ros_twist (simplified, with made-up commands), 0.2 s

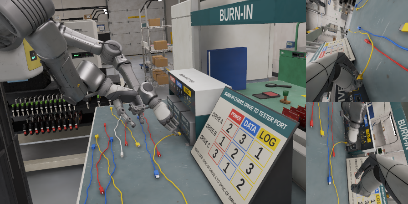R 510 -331 208, 35 -46 -82, 80 60 0, 12, tips 15 31 134, 16 70 136, 7 47 81, -11 44 71. L 695 -99 50, 59 2 -81, -3 100 1, 3, tips 16 -37 134, 17 -64 135, 7 -48 67, -11 -46 60. Base. Camera 458 -1195 523, 12 95 -28, 99 -15 -7

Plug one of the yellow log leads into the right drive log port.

right_twist: {linear: {x: -0.002, y: -0.001, z: 0.001}, angular: {x: 0.00, y: 0.00, z: 0.00}}
right_gripper: {position: 0.011}
right_thumb: {thumb_x: 0.000, thumb_y: 0.000, thumb_z: 0.000}
right_index: {index_x: 0.000, index_y: 0.000, index_z: 0.000}
right_middle: {middle_x: 0.000, middle_y: 0.000, middle_z: 0.000}
right_ring: {ring_x: 0.000, ring_y: 0.000, ring_z: 0.000}
left_twist: {linear: {x: 0.021, y: -0.001, z: -0.002}, angular: {x: 0.00, y: 0.00, z: 0.00}}
left_gripper: {position: 0.000}
left_thumb: {thumb_x: -0.002, thumb_y: 0.021, thumb_z: 0.010}
left_index: {index_x: 0.000, index_y: -0.012, index_z: 0.009}
left_middle: {middle_x: 0.000, middle_y: 0.000, middle_z: 0.000}
left_ring: {ring_x: 0.000, ring_y: 0.000, ring_z: 0.000}
cmd_vel: {linear: {x: 0.000, y: 0.000}, angular: {z: 0.00}}
